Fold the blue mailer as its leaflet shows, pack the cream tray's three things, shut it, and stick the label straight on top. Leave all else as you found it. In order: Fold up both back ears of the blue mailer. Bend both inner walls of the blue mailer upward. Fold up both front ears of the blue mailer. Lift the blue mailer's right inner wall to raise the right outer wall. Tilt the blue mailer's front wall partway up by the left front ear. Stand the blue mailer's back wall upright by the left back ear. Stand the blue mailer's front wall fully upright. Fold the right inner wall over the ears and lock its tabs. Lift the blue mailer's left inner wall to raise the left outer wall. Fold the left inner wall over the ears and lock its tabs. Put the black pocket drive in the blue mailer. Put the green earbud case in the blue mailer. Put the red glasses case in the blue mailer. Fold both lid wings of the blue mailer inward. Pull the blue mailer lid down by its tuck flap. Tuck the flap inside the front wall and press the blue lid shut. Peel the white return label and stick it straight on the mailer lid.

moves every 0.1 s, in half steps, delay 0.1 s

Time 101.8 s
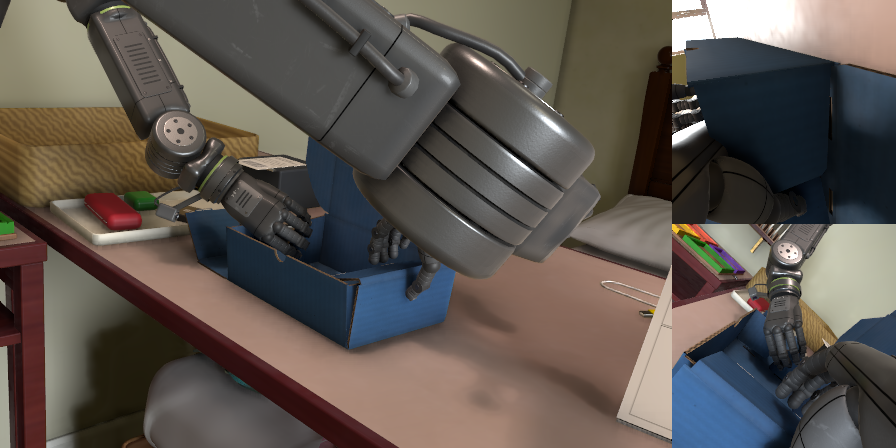C516 R521564435479595524439468572047t512509604i518569606m504569605r490569602l477571592e518514343 L492573477564558551444489582000t514465605i518453606m503456604r489459602l477458592e408487498

R487510514456500462500
R490508510463500467500
R495504505477500480500t502503500
hold
hold
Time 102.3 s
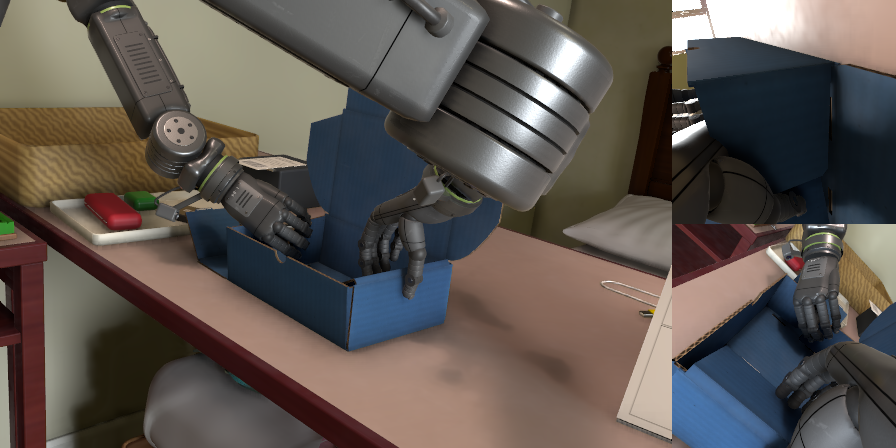C516 R520566436498600502435497576046t513510605i518569606m504569605r490569602l477571592e521508348 L492573477564558551444489582000t514465605i518453606m503455604r489459602l477458592e409487498

R498498502498500498500
Lt500486495i499509496
Rt501502499
hold
R500504498t500500499i500495500m500495500r500495500l500495500 Lt501478490i499513495m501505498l500501500
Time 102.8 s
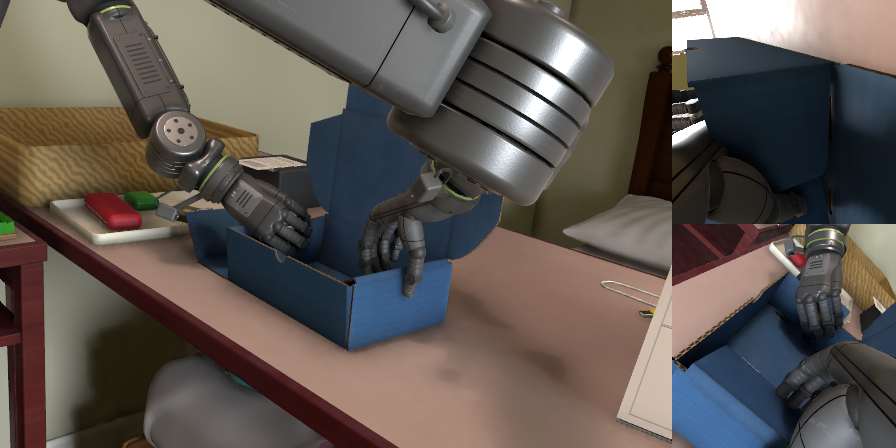C516 R520566436499600501435499576046t513510605i518569606m504569605r490569602l477571592e521508349 L492573477564558551444489582000t514465605i518453605m503456604r489459602l477458592e409487498

R505510493498496500500t499500500i500490500m500490500l500490500 Lt502471485i499516493m501506497r501503499
R508518491501494496500t500513499i500495499m500498500l500496500 Lm501507497
R508522491506494491500t502526495i500492498m500499499r500498500e499502492 Lm500507496
R506526491513494484500t503534491i499490497m500497498 Li495513495
R505526493518494479500t502524493i499488498 Li495511495
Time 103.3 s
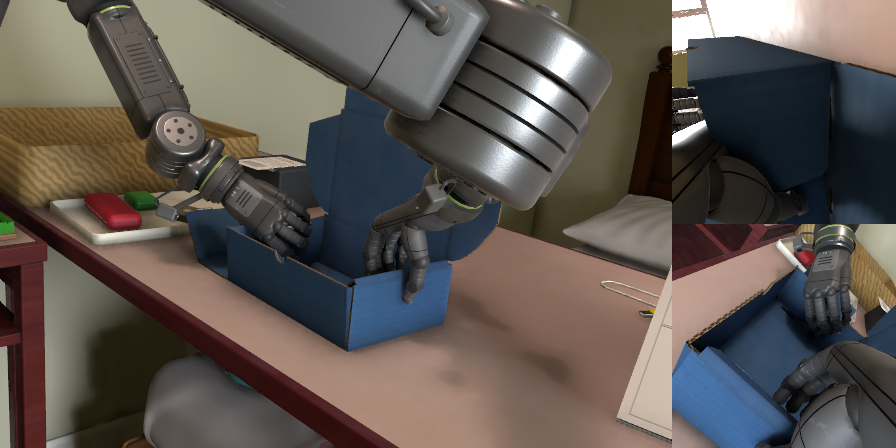C516 R521569435502600502433500574030t514520603i518561605m504564605r490564602l477565592e521508349 L492573477564557551444489582000t516465605i522454606m503457604r489459602l477459592e409487498

R503526494523494474500t501521493i500485496m500491499r500496500l500496500 Li496514494m501504498r500501499
R500522498528494470500t501513496i500486496m500492499r500492500l500492500 Lt501473486i498519491r500502499
R498516500525494474500t500510498i500492498m500494500r500492500l500491500
R498512502t499504500i500499501r500493500l500493500 Lt500474486i497518492m501507496
Rt499500501i500502501m500501501 Li498519491r501501499
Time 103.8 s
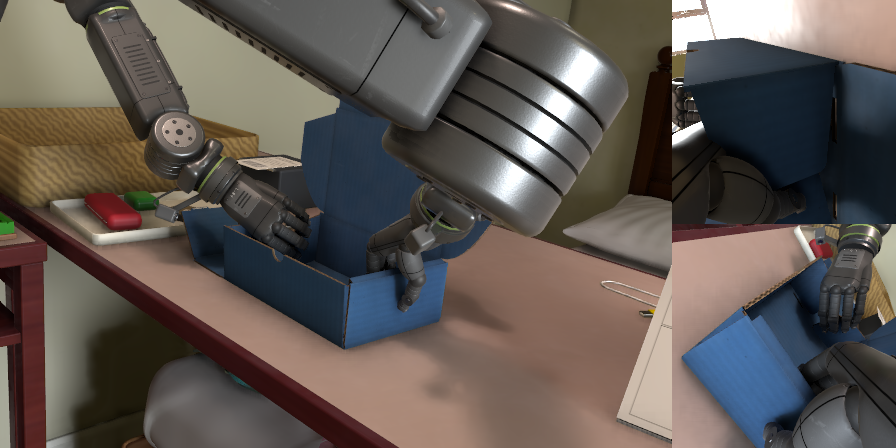C516 R523572434520596519430500571007t514532601i517550603m504553603r490555602l477556592e520510341 L491573477564557551444489582000t515463605i519452606m503456604r489459602l477459592e408488498

Rt499497501i500503501m500503501 Li497517492
Rt499498501i500502501m500501501 Lt499472485i495513494m501505497
Rt499498501i500501501m500501501r500498500l500498500 Lr501503498
Rt499498501i500501501 Lt499473486i496515493
Rt500498501r500498500 Lt499474487i497517493m500507496
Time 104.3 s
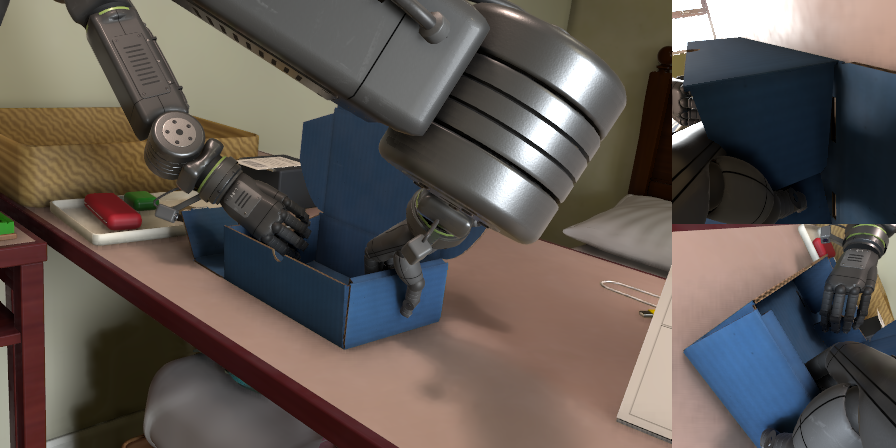C516 R523573434521596520430500571014t512528603i517554605m504555605r490552602l477553592e520511341 L491573477564557551444489582000t516463604i519451606m504455604r490459602l477459592e408488498

Rl500499500 Lt499475487i497518492m500508496
R500500498502500498500t500499501i500501500m500499500l500497500
R503502496510498492500t500503500m500496500l500494500 Lt499473486i495513495m501505498r500502499
R505504495520498481500t500504500l500494500 Lt498472485i493509496
R505504495525498476500t500504500m500496500l500494500
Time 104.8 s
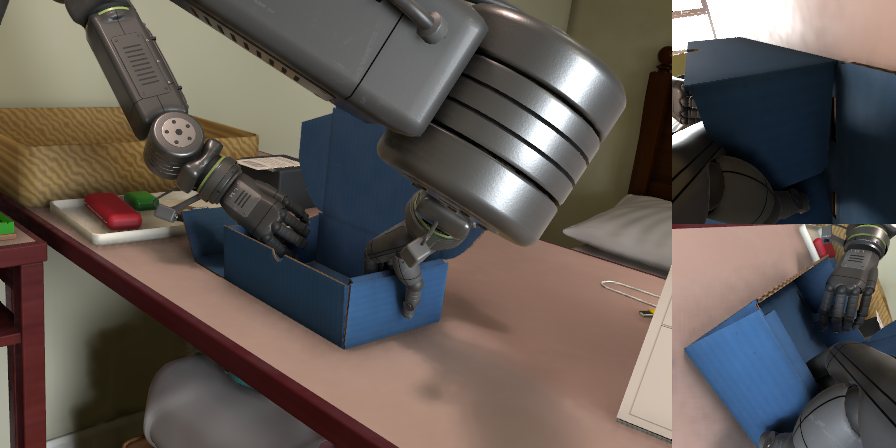C516 R523573434524594524429500571013t512528604i518556605m504553605r490552602l477549592e520511339 L491573477564557551444489582000t516463605i521451606m503456604r490460601l477459592e408488498

R505502495527498472500t500503500m500501500l500499499 Lt498474486i496516493m500506496
R505500495525498474500t500503500m500502500 Lt499476487i497520491m500508495
R505498495524500478500t500503500
R503496496517500485500t500503500 Li496517493m501506497
R503492496t500504500
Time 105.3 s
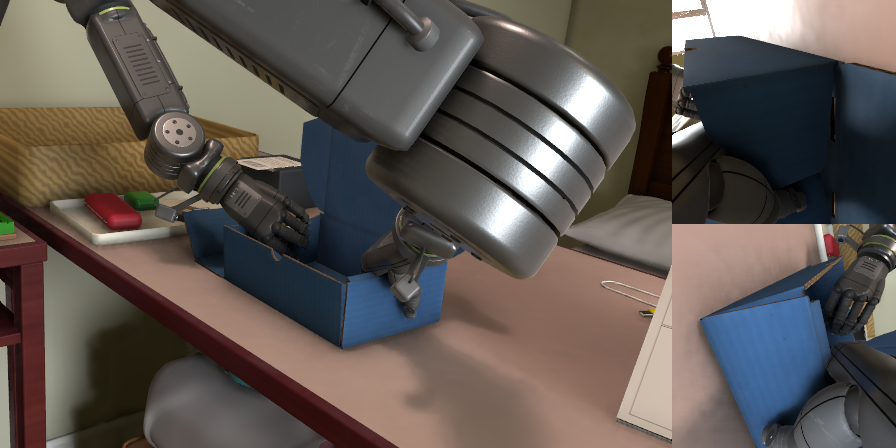C516 R524574434538584539428500570010t513532604i518556605m504554605r490552602l477550592e518513332 L491573477564557551444489582000t516463604i521451606m502456604r489459602l477459592e408488498

R500492498505500495500t500503499i500498500m500499500l500502500
Rt501514494i500492498m500496499r500497499
Rt503524488i500486496m500493498r500496498
R500496500t503526485i499486494m500492496r500495498l500499500
Rt503525486i499486495m500492497r501495498l500498499
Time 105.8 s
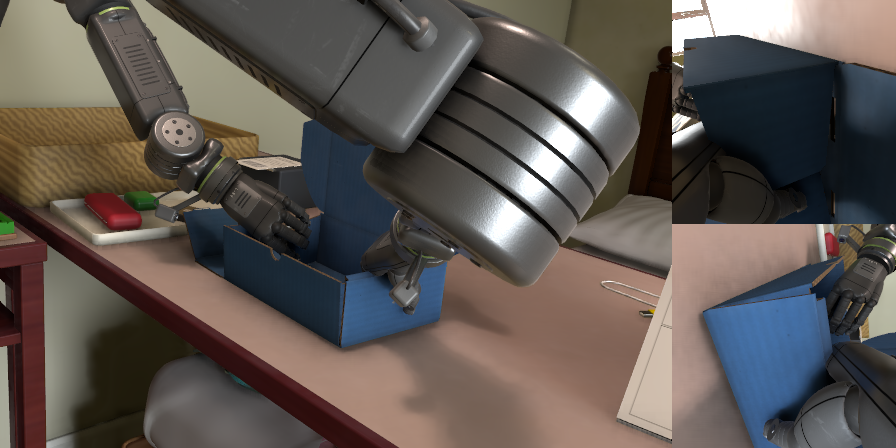C516 R525573434540582541428500570004t514536603i518553605m503552605r489551602l477552592e518513331 L491573477564557551444489582000t516463604i521451606m502456604r489459602l477459592e408488498

hold
hold
Rt502525486l500499500 L498504498503500496500
Lt498476488
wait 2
R498508500t502524487i499488495
R498518500t502522489i500489496m501494497
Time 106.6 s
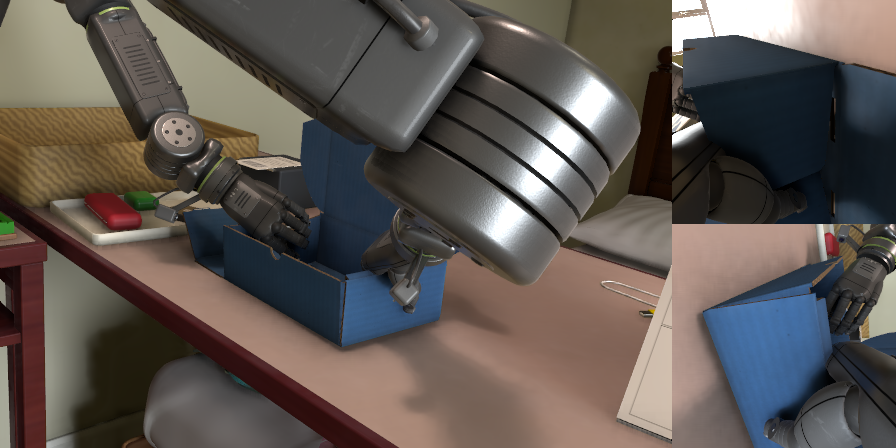C516 R525573434540582541428501570003t514536603i517552605m503552605r490551602l477551592e518513331 L491573477564557551444489582000t516463604i521451606m502456604r489459602l477459592e408488498

R498524500t501521489r500496499
R498524500t501520491i500490497
R498530500t501519491i499491497m500495498
R498532500t503520490r500497499 L500504500
Rt503520490m500496499
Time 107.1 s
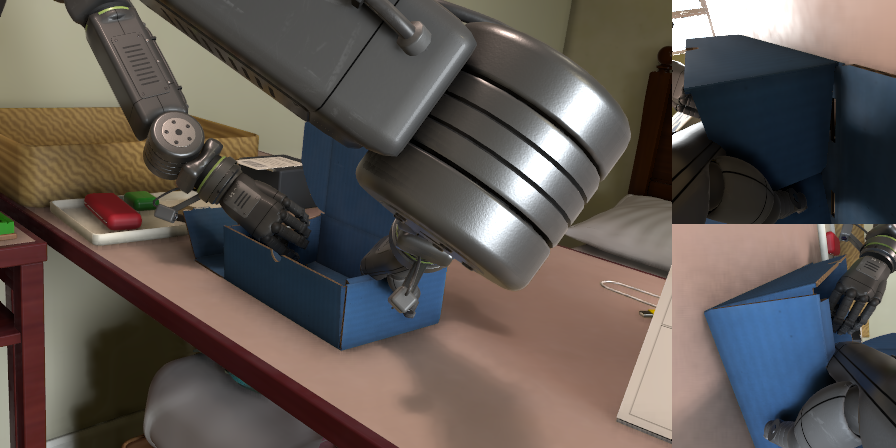C516 R525574434540582541429500570004t512535604i517552604m504551604r490550602l477550592e517514332 L491573477564557552444489582000t516463605i521452606m502456604r489459602l477459592e409488498

R500530498
hold
hold
hold
hold
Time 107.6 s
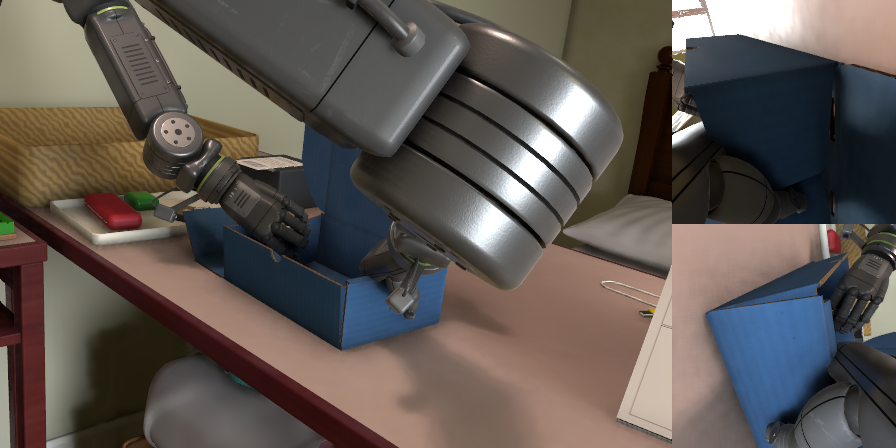C516 R525575434540582540429500571004t511535603i517551604m504551604r490550602l477550592e517514332 L491573477564557552444489582000t516463605i521452606m502456604r489459602l477459592e409488498

hold
hold
Rt502512495i500495498m500498499r500499500
R500528498t500502500i500499500m500499500r500499500
Rt500499500i500501500m500501500r500501500l500501500
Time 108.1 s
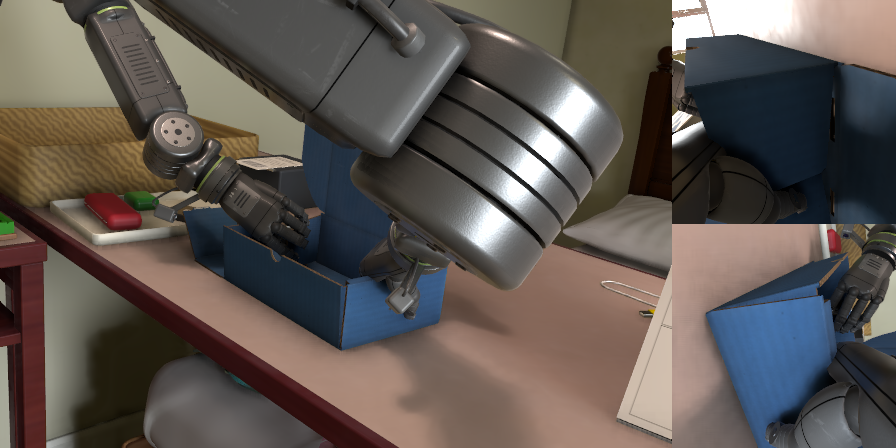C516 R524575434540582540429500571004t511534603i517551604m504551604r489550602l477550592e517514332 L491573477564557552444489582000t516463605i521452606m502456604r489459602l477459592e409488498

R500526498t500499500i500502500m500502500r500502500l500502500
R501524496502498498500t501500499i500503500m500503500r500503500l500503500
Rt501499499i500503500m500503500r500503500l500503500
Ri500501500m500501500l500503500
R503522496i500499500r500502500
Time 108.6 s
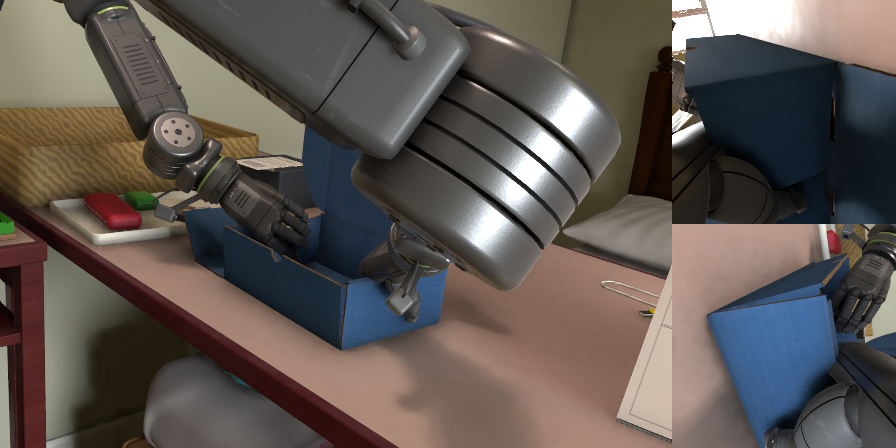C516 R524576434539583540429500570011t511530604i517554604m504554604r489553602l477553592e517514333 L491573477564557552444489582000t516463605i521452606m502456604r489459602l477459592e409488498

R503524496i500497500m500499500r500501500
R503526496
R503528496
R503530496
Rt501501500
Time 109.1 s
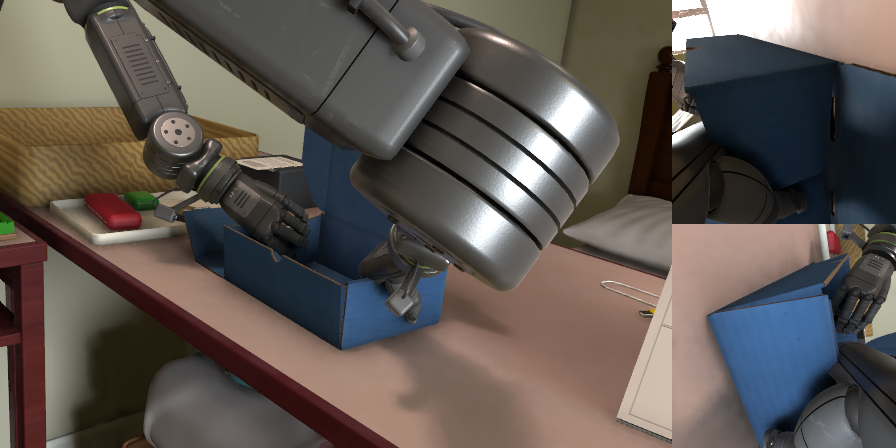C516 R524576434538583540429499570010t511529603i517552604m504553604r489554602l477555592e517514333 L491573477564557552444489582000t516463605i521452606m502456604r489459602l477459592e409488498

hold
R503524494t501502500
R503516496e500500498
R503510496
R503508496
R502510498t500503500
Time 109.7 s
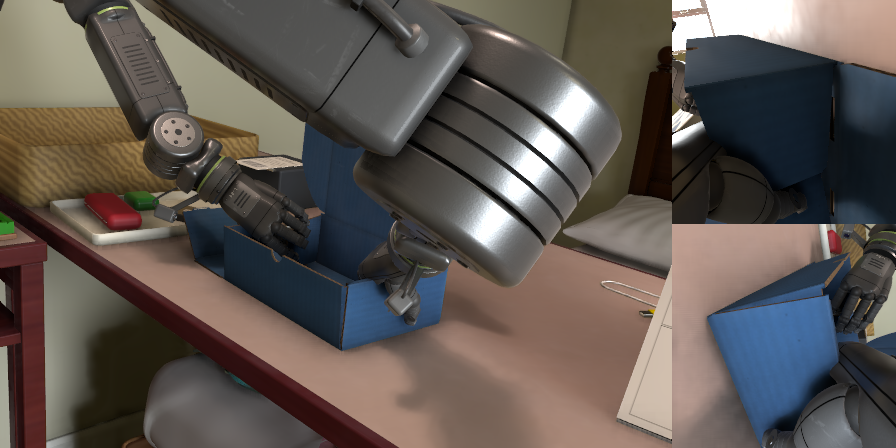C516 R524576434539584539429500570010t511529604i517552604m504553604r489554602l477555592e518514333 L491573477564557552444489582000t516463605i521452606m502456604r489459602l477459592e409488498

R500520498
R500526498
R500530498t499503499
R501530496
hold
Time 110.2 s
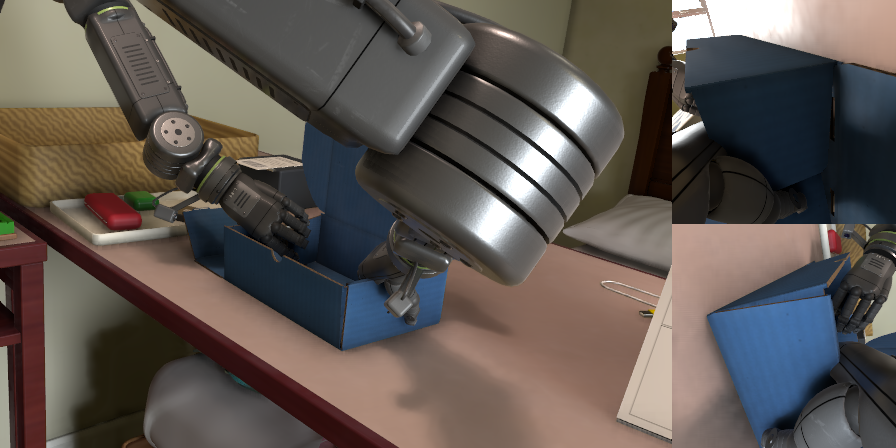C516 R524576435539583540429500571011t511529604i517552604m504553604r489554602l477555592e518514333 L491573477564557552444489582000t516463605i521452606m502456604r489459602l477459592e409488498

Rt500504498
R503528496
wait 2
Rt501504499m500501500r500501500 Li496515493m502507496r500502499
Rt502493500i500507501m500507501r500507500l500508500
Rt502484500i500514501m500513501r500512500l500513500
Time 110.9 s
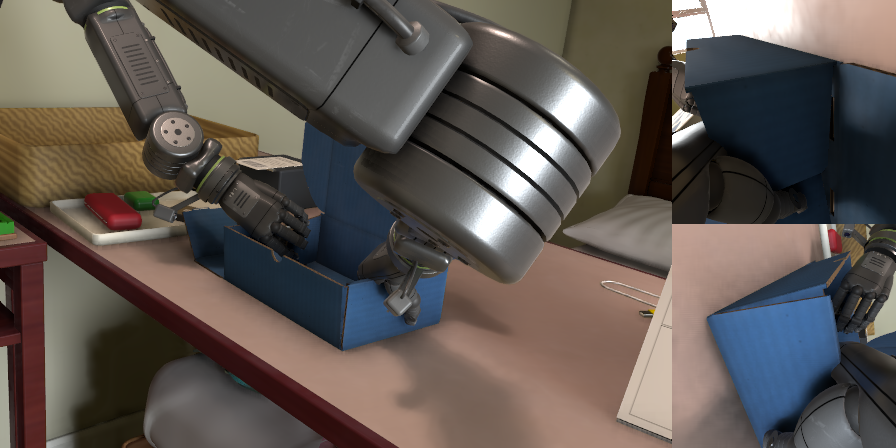C516 R524576434539584539429500571011t510529603i517552604m504554604r489555602l477555592e518514334 L491573477564557552444489582000t516463605i521452606m503456604r489459602l477459592e409488498

Rt503475500i501519501m500514501r500517500l499518500
Rt501476500i501520500m500515500r500514501l500517498 Lm500508495
Rt500485501m500514500r500513500l500512498
hold
Lm502506497
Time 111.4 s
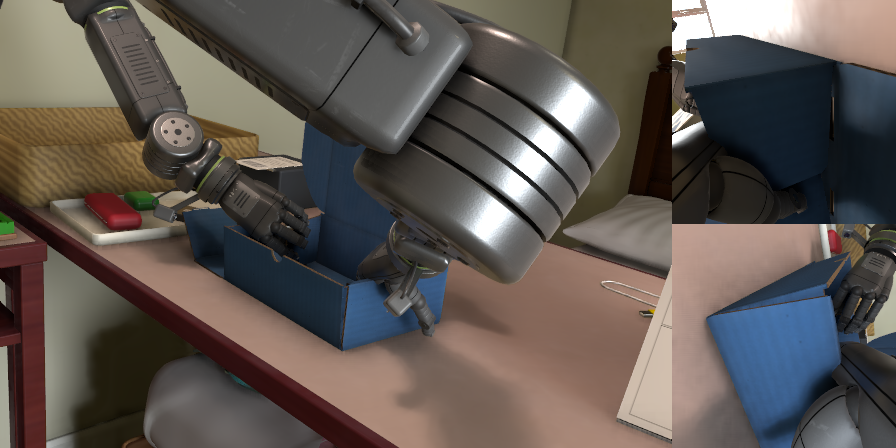C516 R524576435538584539429500571063t513501604i518577605m504576605r489576603l477579590e518514334 L491573477564557552444489582000t516463605i521452606m502456604r489459602l477459592e409488498

Ri500501500
hold
R503526494 Lm501508495
R499508494500500498500
R496486491497504504500
R491456492492512511500 Li496515494m500509495
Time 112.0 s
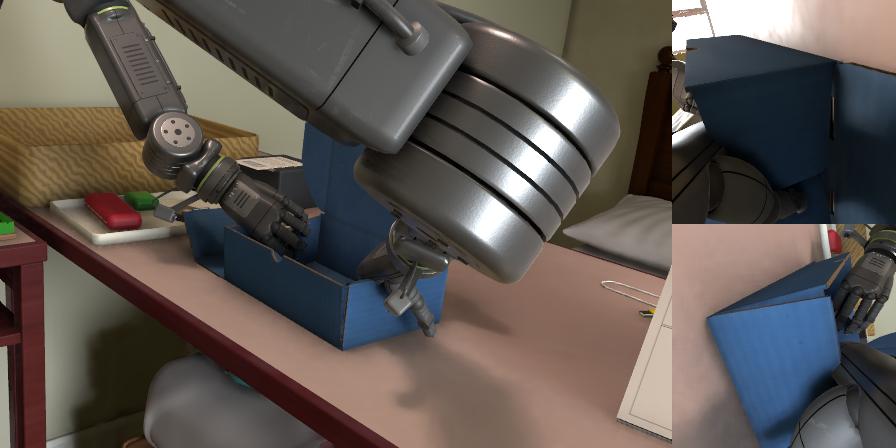C516 R524576434538584538429500571066t512500605i518578605m504579605r489579602l477580590e518514334 L491573477564557552444489582000t516463605i521452606m504456604r489459602l477459592e409488498

R487424494486520520500
R484408497478530531500
R489410502474540540500 Li498518492m499510494
R493420505472550544500
R497426508473554546500 Li500520491m501509496
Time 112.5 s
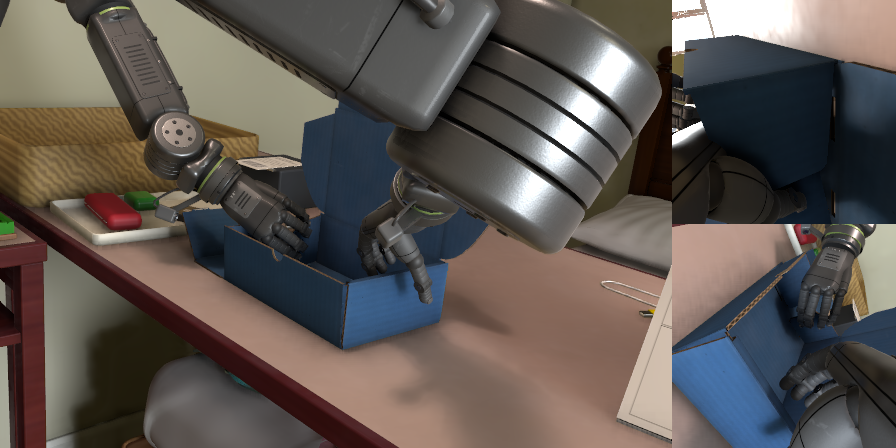C516 R522562433526594520444498583066t512500605i518578605m504579605r489579602l477580590e521507334 L491573477564557551444489582000t515462604i514452605m502456604r489459602l477459592e408488498

R490438512478560541500 Lt498477488i502523489m503504498
R480452521486566534500
R471468527491572525500 Li500520491m500509495
R468478533496574520500 Li498517492m500509495
R468484531499568514500
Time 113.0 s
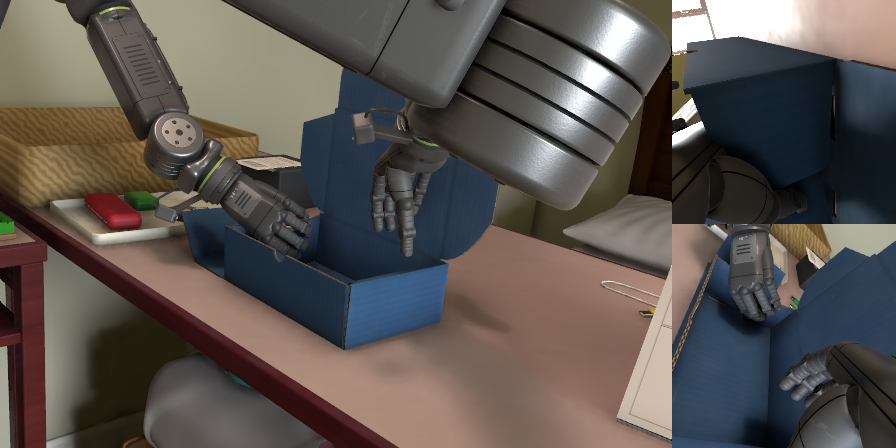C516 R518552436506600501486500599066t512500605i518578605m504579605r489579602l477580590e522506339 L491573477564557552444489582000t516463604i518452606m502456604r489459602l477459592e408488498

R473490526500556510500e495514528 Lt497475487i497516492m502505497
R483494517501538506500 Li495510496
Lt493474487i496514494r501503499
R495498503 Lt494478488i499521490m501508496
Li498520490m501509495
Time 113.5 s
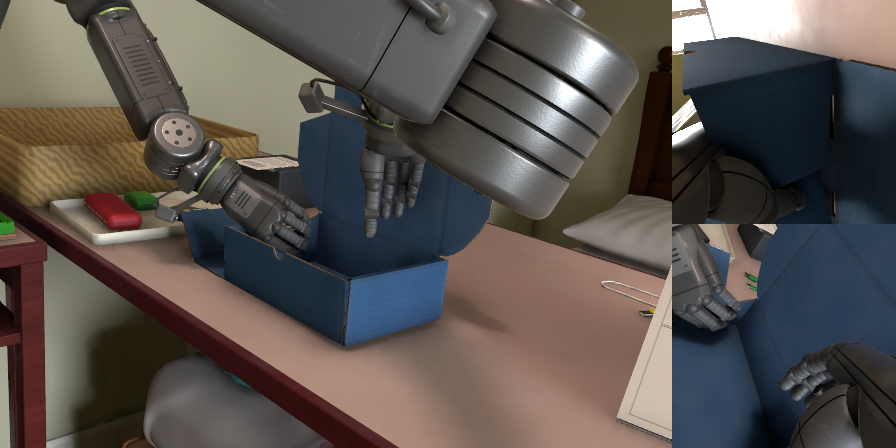C516 R514550440500600500516500599066t512500605i518578605m504579605r489579602l477580590e521508342 L491573477564557552444489582000t516462604i518451606m503455604r489459602l477459592e408488498

Lt494477488i497519491
Li497517492
R497504504500504500500 Lt496485494i498510496m500505498r501502499
R494516509500516500500 Lt499497499i500502500m500501500r500501500
R489532518500532500500 Lt500501500i500499500m500499500r500499500l500499500
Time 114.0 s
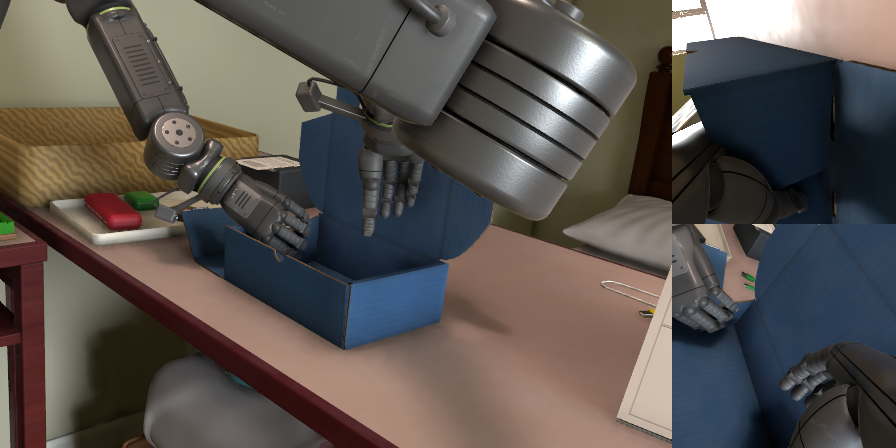C516 R513551440500600500520500598066t512500605i518578605m504579605r489579602l477580590e521509343 L491573477564557552444489582000t516464605i519451606m503456604r489460602l477459592e408488498

R484554530500548500500 Lt500502500i501499500m500498500r500498500l500498500
R482574533500552500500 Li500498499m500498499r500497500l500497500
R485592526500542500500 Lt499502500i500498500m500497500r500497500l500497500
R489600514 L498498498t498509499i500493499m500492500r500491500l500490500e490512500
R495596505 L496484497498500500500t497517499i499489500m500488501r500488500l500487500e485502503
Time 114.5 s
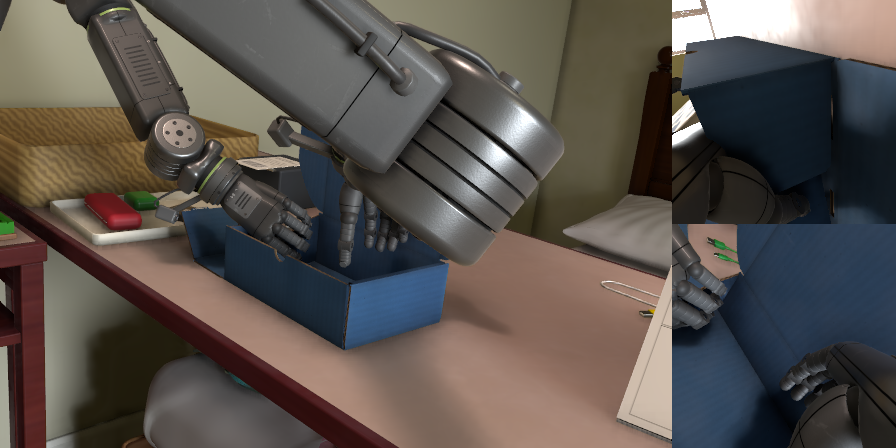C516 R511563446499600500545501589066t512500605i518578605m504579605r489579602l477580590e516517350 L491573477564557551444489582004t516467605i519449606m503452604r489456602l477455592e408488498

R496586501500504498500 L496466497491496504500t496525498i499485500m500486501r500485500l500480500e484478507
R498570498 L492450497479488515500t497522499i499486500m500484501r500483501l500484500
R498550498 L490440498467482527500t499511500i499492500m500489501l500489500
R498530498 L488436498457476535500t500502501r500490500l500493500
L484434501450474538500t500498501
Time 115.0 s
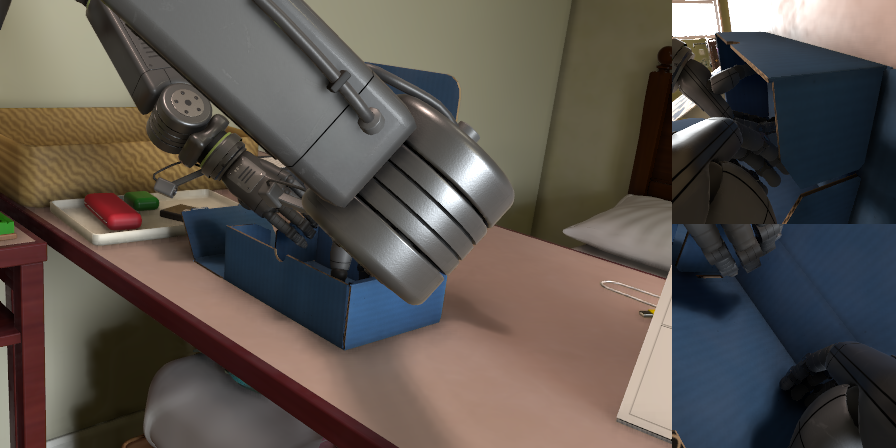C516 R511578446500600500548500588065t512500605i518578605m503578605r489579602l477580590e511524351 L489565477552571546438495578048t513492604i518431606m503432605r489433603l477431592e407477499

R499512496 L476434512447474535500
L460438529448476527500
Rm500501501 L438446550453482512500
L419458567458488494500
Re498504502 L405474578460492483500e294604516
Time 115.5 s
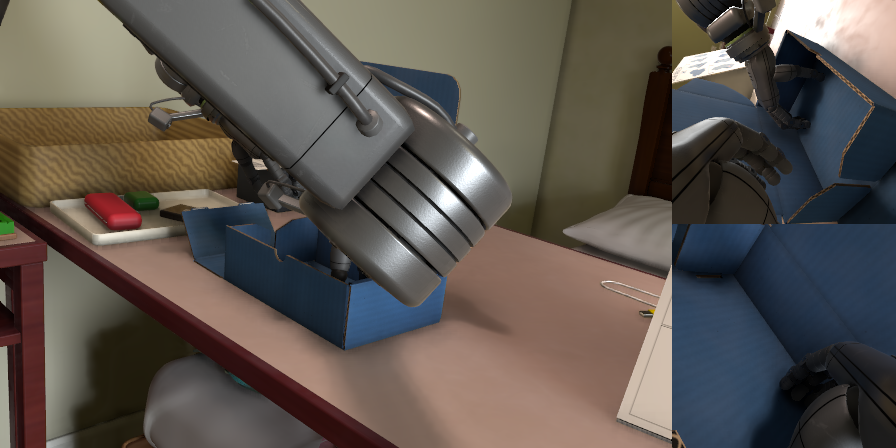C516 R511578446500600500548500588066t512500605i518578605m504578605r489579602l477580590e511524351 L482554481535590527428507569047t513491605i518431606m503431605r489430602l477429592e402464500

Rt500500499m500502501 L403496584466494476500e298636492
L413526586472494477500e344634476
L429550581478496478500e400614470
R501512496500500502500t501500500 L447560566480498476500e441600469
L462560550484498479500e465594469
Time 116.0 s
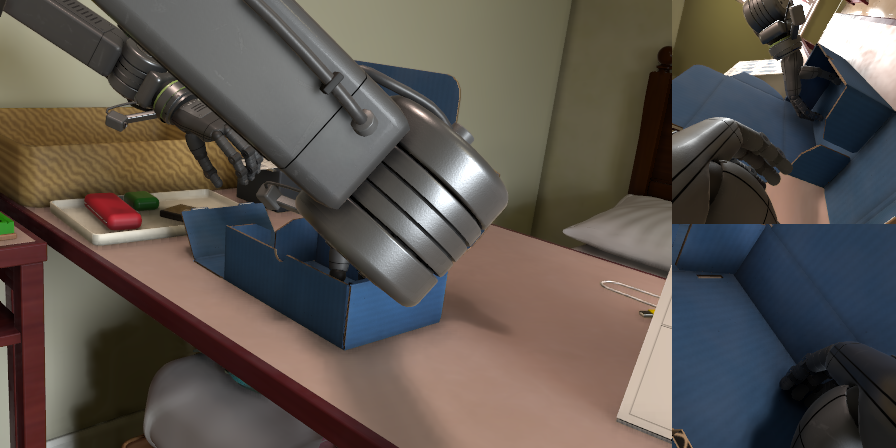C516 R511578446501600500548499588066t512500604i518578605m503578605r489579602l477580590e511524351 L466557495548588507429534562047t513491605i518431606m503431605r489430602l477429592e368486499

Rt502500501m500502502 L474548534489498484500e478574474
hold
Rt502501501
hold
Rm501503501
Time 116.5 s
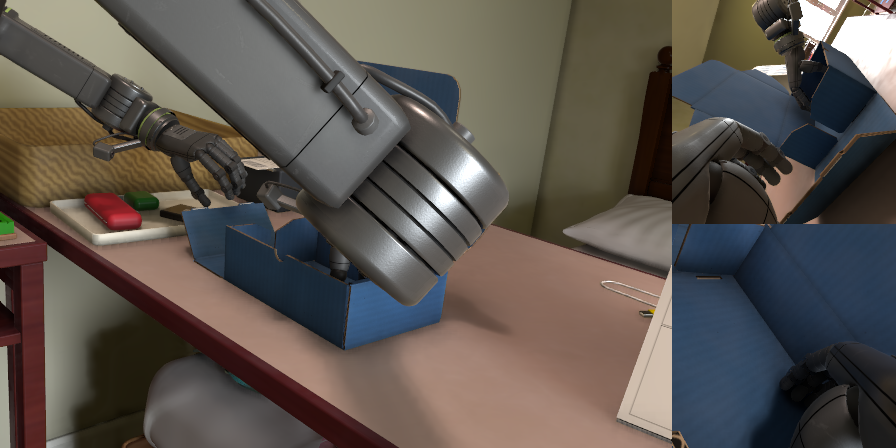C516 R511578446501600501548499588066t512500605i518578605m503578605r489579602l477580590e511524351 L462564501555583502432544559047t513491605i518431606m503431605r489430602l477429592e363499495

Rm501504501
Rt502501500
hold
Rt502501500
L502500498
Rm501504501
hold
Rm501505501
L500498498
Rt502501500m500505501
L503500496t500496500i500503500m500504500r500503500l500502500
L507510493t500495500i500505500m500505500r500505500l500503500
L513520486t500495500m500505500r500505500e507524493
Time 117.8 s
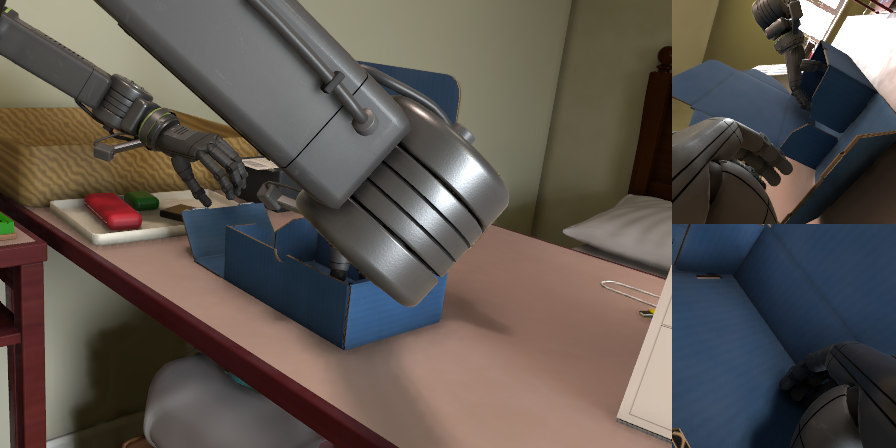C516 R511578446501600501548499588066t512500604i518578605m503578605r489579602l477580590e511524351 L462564500555583502432544559043t513489605i518432606m503433605r489432602l477431592e364499495

Rm500505501 L516528480t500495500i500505500m500505500r500505500l500503500e508536489
Rm500506501 L518532479t500496500i500506500m500505500r500505500l500503500
L518532479t500496500i500506500m500505500r500505500
Rt503501500 L517528483500498500500t500496500i500506500m500505500r500505500l500503500
Rt503501501 L511520486t500496500i500506500m500505500r500505500l500503500
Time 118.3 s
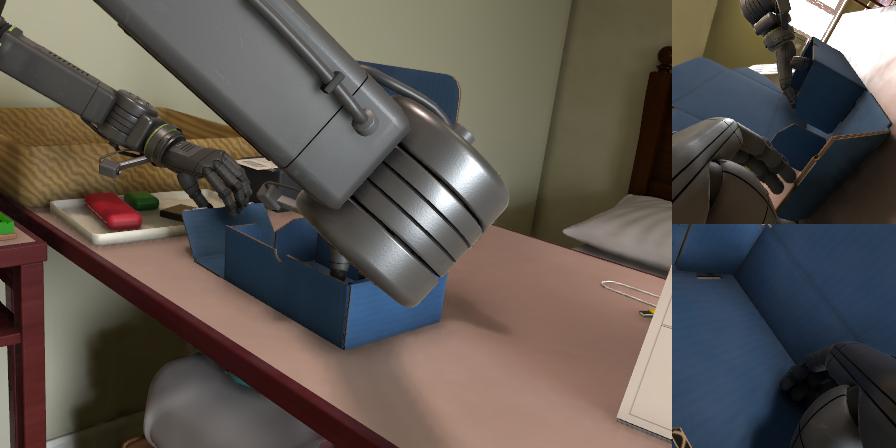C516 R511578446501600501548499588066t512500604i518578605m503578605r489579602l477580590e511524351 L465570497555583502432544559029t513482605i518441606m503441605r489440602l477435592e366505494

L505510493t500495500i500506500m500506500r500505500
Lt500495500i500507500m500506500r500505500l500503500
Lt500495500i500507500m500506500r500505500l500503500
Lt500495500i500507500m500506500r500505500l500504500
Rt503501500 Lt500495500i500507500m500506500r500505500l500504500
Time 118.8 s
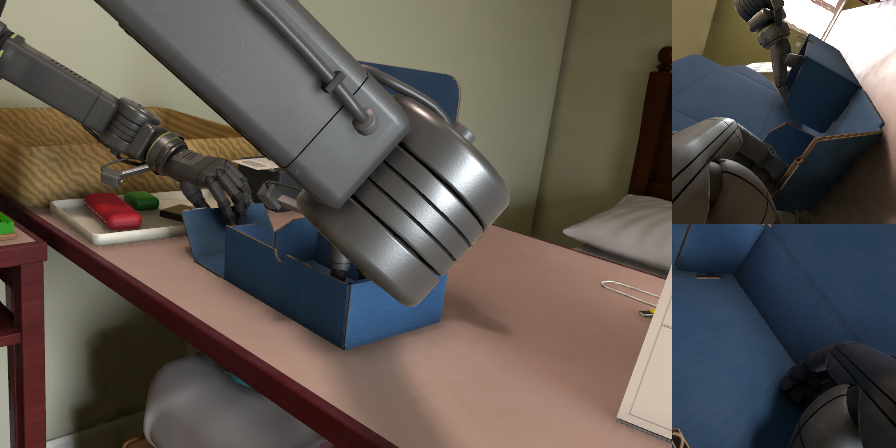C516 R511578446501600501548499588065t512500605i518578605m503578605r489579602l477580590e511524351 L466572496555583502432544558013t513476605i518451606m503450606r489447602l477440592e367507493

Rm500507501 Lt500495500i500507500m500506500r500505500l500505500
L502496498t500495500m500506500r500506500l500505500
L505484495505500505500t500495499r500506500l500506500e497490504
L510470490510500512500t500495498i499504499m500501499r500509500l500509499e498476510
L517454483515500519500t501488495i499507497m500502497l500513500e505456519
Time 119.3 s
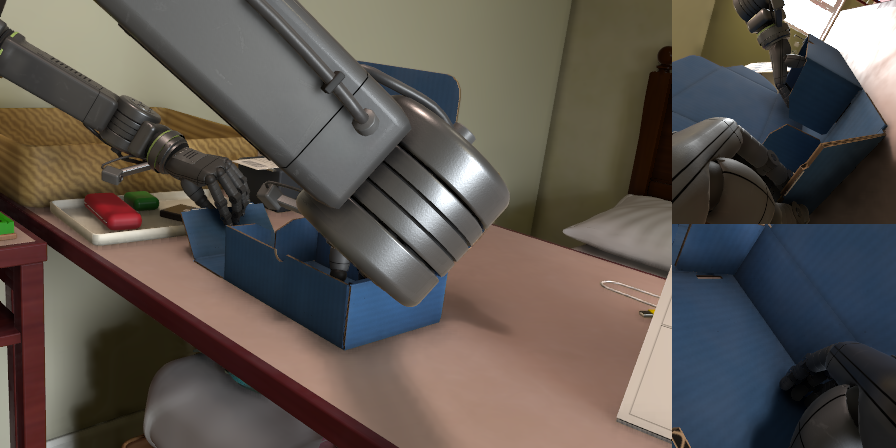C516 R511578446501600501548499588065t512500605i518578605m503578605r489579602l477580590e511524351 L467570495553585504431541559001t513471605i518457606m503457606r489457603l477449592e366506493

L525442474518500524500t502483493i499511496m501505497l500511500e515438527
L533436465524500527500t502482493i499509496m501504498r502505498e536418535
L540432456525500531500t502481493r502506497e558400539
L546434447527500531500t502481493i499505498m500502499l501502499
L551440442528500534500i500503499m500500499r501505498
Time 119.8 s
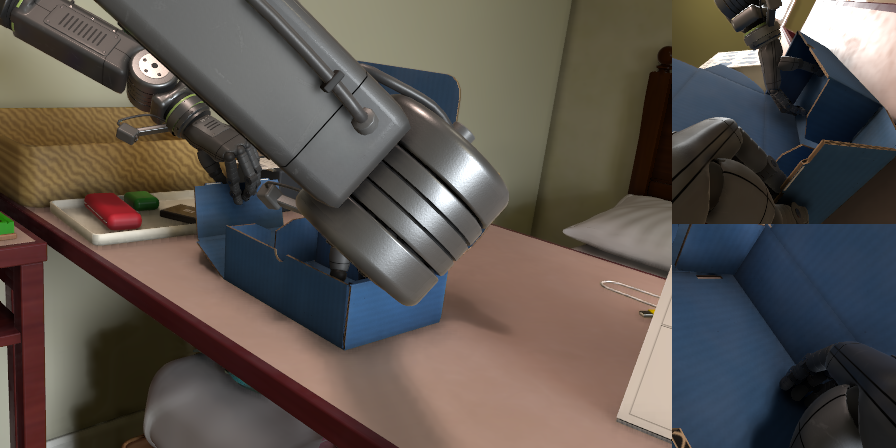C516 R511578446501600501548499588065t512500605i518578605m503578605r489579602l477580590e511524351 L472560489538591516426520565000t512472605i517462604m504459604r489459603l476459593e371494499

Rt504501500 L556452439530498534500i500502499
Rm501508501 L562462436530496534500i500502499m500499500
L567476431532496534500t504479492i500501499m500502499
L567488431532496534500
L563498434530496534500i500499500
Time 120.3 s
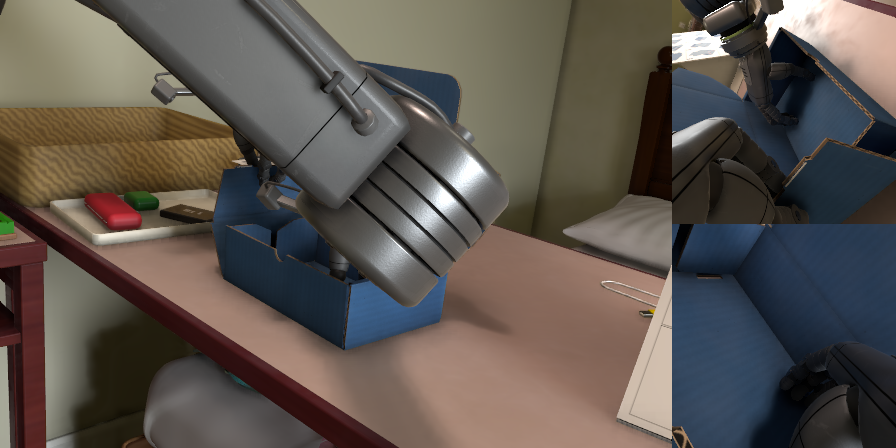C516 R511578446501600501548499588065t513500604i518578605m503579605r489579602l477580590e511524351 L482551477516592535426488566000t512474605i517463603m504460603r489459603l476457593e391483502

R500512498 L552506446525496529500i500498501l499504499e623490471
Rt501500500m500507501 L535508464
L520508481506498509500t504477492
Lt503478492i500505497l501504498
Rt500499500
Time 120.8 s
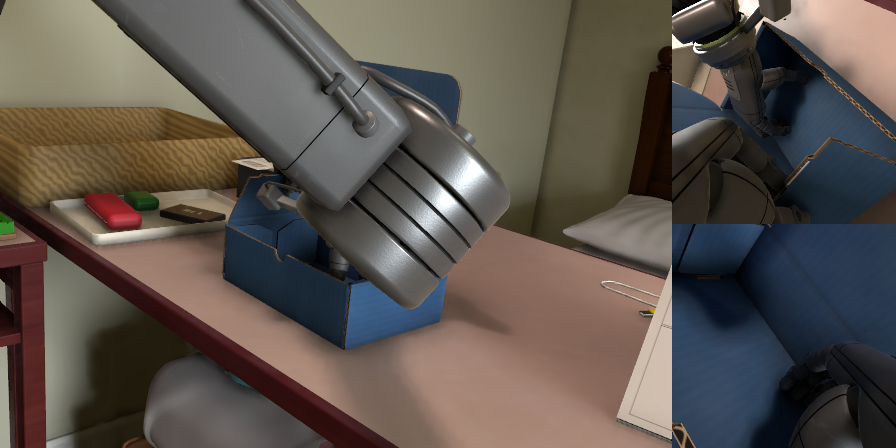C516 R511578446501600501548499588065t515501604i518578605m504579605r489579602l477580590e511524351 L490551469502587549429467562001t512475605i517462604m504460603r489459603l477457593e412481498

L502504500i500504498
Rt499499500 Li500502499l500503499
Lt501489497i500501499r501502499l499502500
Lt500501500i499500500r500499500l500501500
Lt500501500i500499500m500499500l500499500
Rt498499500m500507500 L502504502t500501500i500498500m500498500r500498500l500498500
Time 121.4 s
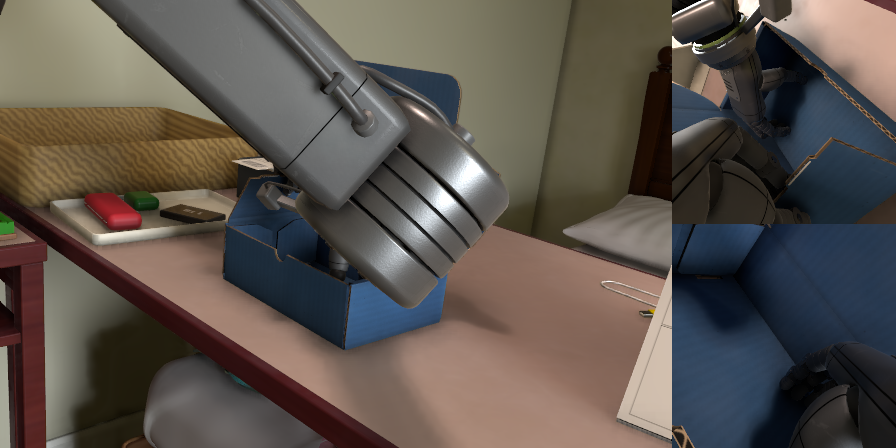C516 R511578446501600501548499588066t514500604i518578605m503579605r489579602l477580590e511524351 L490551469502587548428467562003t512477605i517464603m504461603r489459603l478456593e413481498

Lt500500499i500497500m500496500r500497500l500497500
Lt500501499i500496500m500496500r500496500
Rt497500500 Lt500505499i501485502m500489501r501490500l498487499
Rt497500501m500508501 Lt501510499i501481502m500487502r500483500l498482499
Lt501515498i500479502m500479502r500482499l499481499
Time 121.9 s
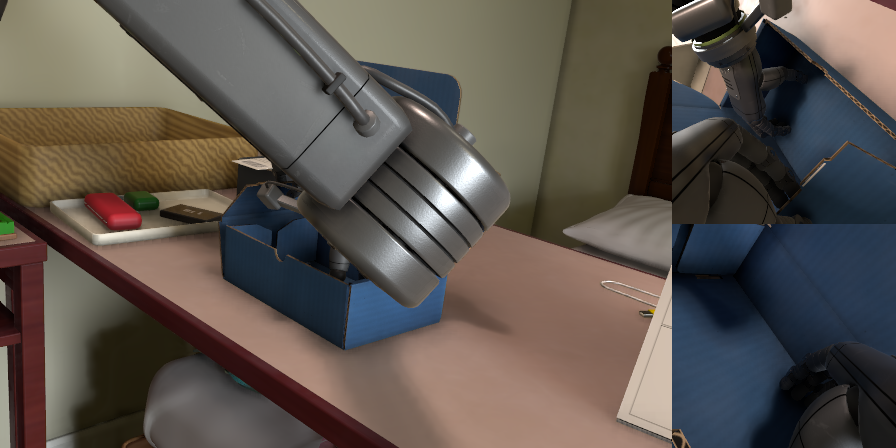C516 R511578446500600501548499588066t514500604i518578605m503578605r489579602l477580590e511524351 L490552470502588548428468562017t512482605i518454604m504452603r489451603l477447593e412481498

Lt501515498i500482501r500483499l500487499
Ri500499500m500503500 Lt501511499m500488501l500492499
Rt499505500i500496501m500498500 L500500498t501506499
Rt500514500i499492501m500494500 Lt500498501l500498500
Rt500523499i499489501m500492500 Lt500495501i500499500
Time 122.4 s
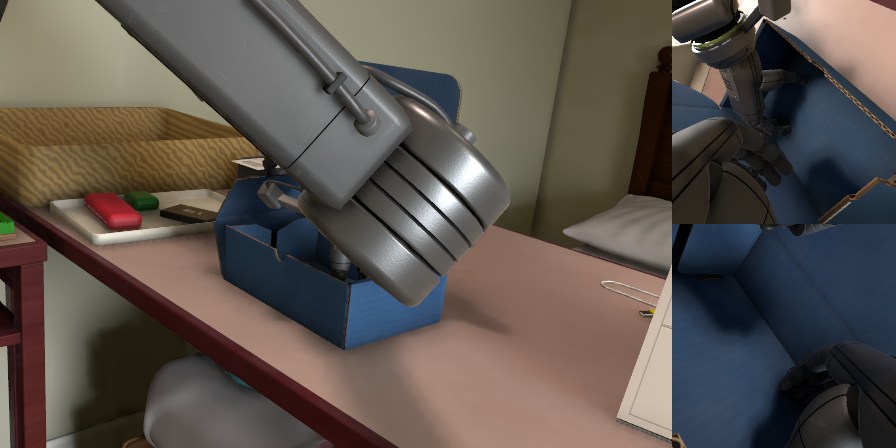C516 R511578447500600500548500588065t513500605i518576606m503581605r489579602l477580590e511524351 L490552470502588548428468562055t513499603i518432605m504432606r490431602l477429592e412481498

Rt500522499 L496492501497500495500t500493501
Rt500517499i500493500 L492478509492500490500t500494501
Rt500509499i500498500m501500500 L490454510488500486500t500495501
Rt500502500i500501500m500502500 L492432509485500483500t500498501
Rt500497500i500503500m500503500 L480432519475496479500
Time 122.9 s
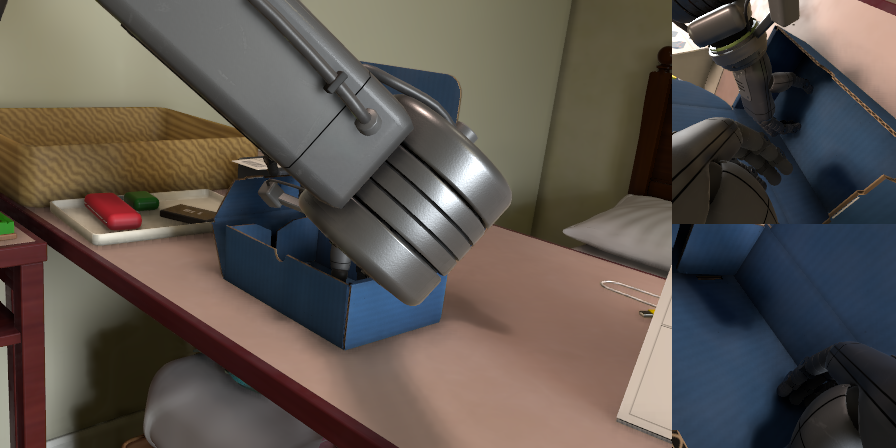C516 R511578446500600500548500588048t513512605i517571606m504574605r489579602l477580590e511524351 L489548470506590544427474563048t513492605i518432605m504432606r490431602l477429592e408481499

Rt500495500i500504500m500503500 L461452538460492472500
Rt500493500i500505500 L439476558447488466500t500498500
Rt500492500m500502500 L426492572438486460500
Ri500506499 L423502578436484458500
Rt500491500 L425512580437484456500
